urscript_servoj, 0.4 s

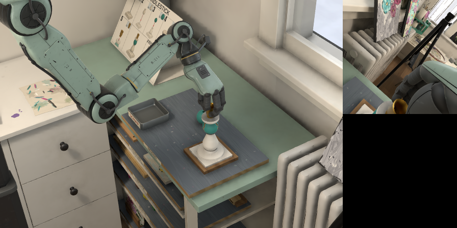R joints -11 18 95 -40 -111 79, 597 -23 230, 0 0 -100, 12 -99 0, 25, tips 20 32 149, 31 76 150, 8 75 151, -13 48 80. Torso joints 839. Camera -182 -1265 1356, 36 70 -62, 87 -49 -5
servoj([-0.1964, 0.3187, 1.6591, -0.6941, -1.9359, 1.3750])
rq_move(201)
set_thumb([0.020, 0.032, 0.149])
set_index([0.031, 0.076, 0.150])
set_middle([0.008, 0.075, 0.151])
set_ring([-0.013, 0.048, 0.080])
set_torso([0.839])

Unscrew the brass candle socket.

servoj([-0.1383, 0.1740, 1.8634, -0.5411, -1.6577, 0.8782])
rq_move(238)
set_thumb([0.021, 0.051, 0.145])
set_index([0.030, 0.069, 0.148])
set_middle([0.008, 0.068, 0.147])
set_ring([-0.013, 0.048, 0.076])
